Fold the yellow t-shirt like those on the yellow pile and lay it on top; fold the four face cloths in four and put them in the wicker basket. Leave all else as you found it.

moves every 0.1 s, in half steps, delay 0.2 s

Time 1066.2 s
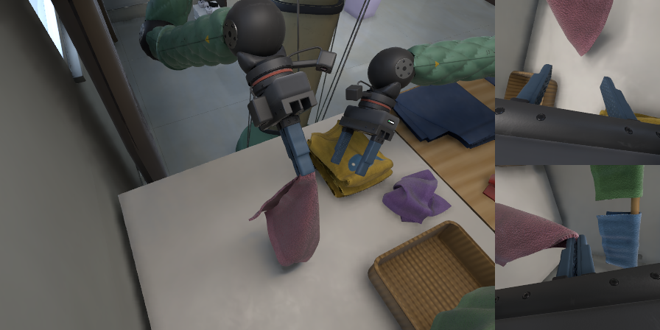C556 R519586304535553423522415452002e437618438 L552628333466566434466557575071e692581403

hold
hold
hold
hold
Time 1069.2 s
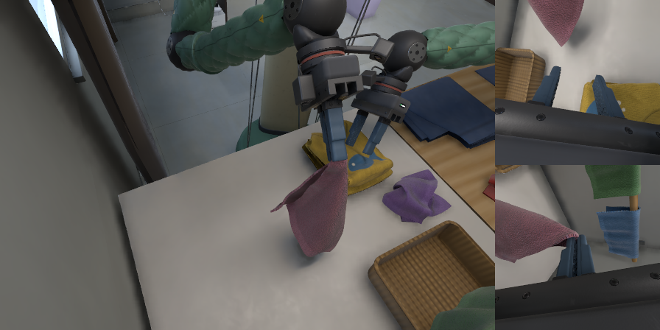C556 R532583308514557419510418444002e460624432 L564629350469575442464547580043e703576410

R536500516504522500500 L518502532508498500500
R538502516506522500500 L514500524506500500500
R542506520508524500500 L508500516
R544510522508524498500
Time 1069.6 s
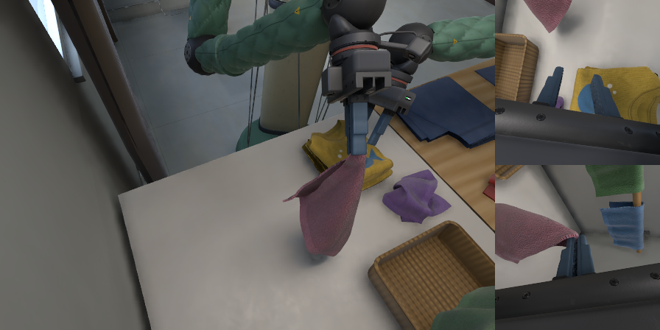C556 R540583311502559419501419441002e473625431 L568630356469578445462543582041e707574414

R540516520508524498500
R538522518508524498500
R528524512508524498500
R516526506508520498500
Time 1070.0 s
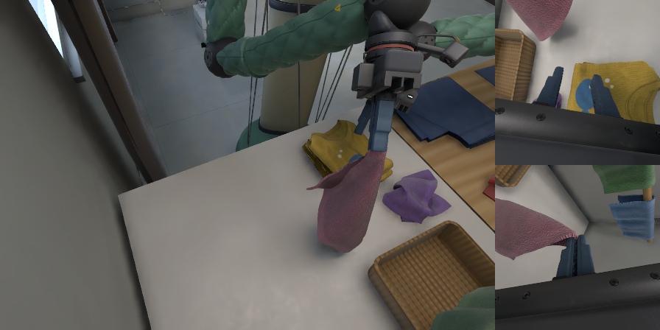C556 R548585314491563423492423437002e484626430 L569630357469578446463542583041e707574414

R500532496512514498500
R486540488514506498500
R470548478514500496500
R460556472512500494500
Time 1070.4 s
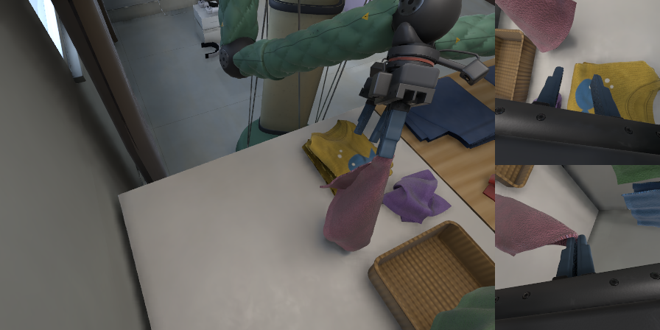C556 R552593314480569431481428433002e493626430 L569630357469578446463542583041e707574414

R450558466512500496500
R446562464514500496500
R444562466514500496500
R448560468514500496500e488498494
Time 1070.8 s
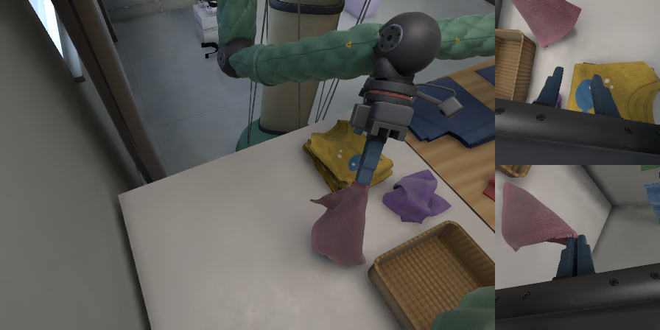C556 R545603308482575436480434428002e490626431 L569630357469578446463542583041e707574414

R450556470514500496500e490496492
R452552472512500496500e490494488
R452552474512500496500
R452554474512500496500
